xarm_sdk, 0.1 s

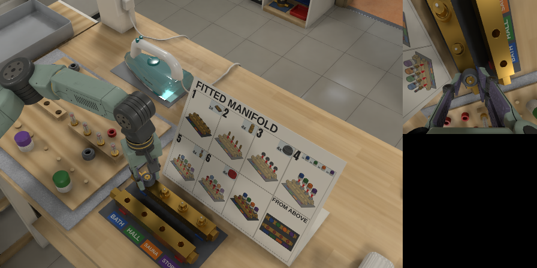R 640 -296 64, 0 0 -100, -93 37 0, 34. Base. Camera 260 -826 981, 48 43 -76, 65 -76 -1
arm.set_servo_cartesian([640.4, -296.4, 64.3, -179.9, 0.0, -111.6])
arm.set_gripper_position(239)
base.move(0.0, 0.0, 0.0)

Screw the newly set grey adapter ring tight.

arm.set_servo_cartesian([638.3, -296.9, 64.3, -179.9, 0.0, -140.1])
arm.set_gripper_position(169)
